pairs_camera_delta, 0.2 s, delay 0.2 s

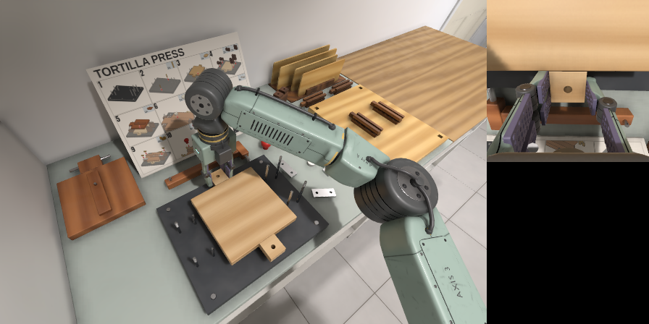R -66 35 608, -3 64 77, -82 43 -38, 39. Base. Camera 1444, 3 -63 -78

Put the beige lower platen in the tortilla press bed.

position x=+0 y=-1 z=+0 rotation rx=+0.1 ry=+1.0 rz=+1.2 grip=-39 | base forward=+0 left=+0 turn_left=+0.0
